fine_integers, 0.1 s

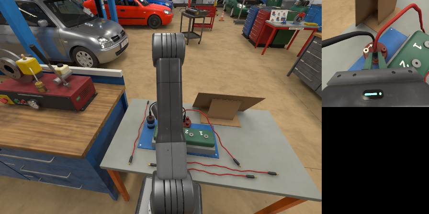R 558 -22 142, 50 -53 -69, -71 -71 2, 15. Base. Camera -85 13 802, 74 11 -67, 14 -99 0
55813,-2168,14189,24258,-9959,10360,1455,0,0,0

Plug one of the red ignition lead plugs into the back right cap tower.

55806,-2150,13723,24259,-9951,10352,32,0,9,6
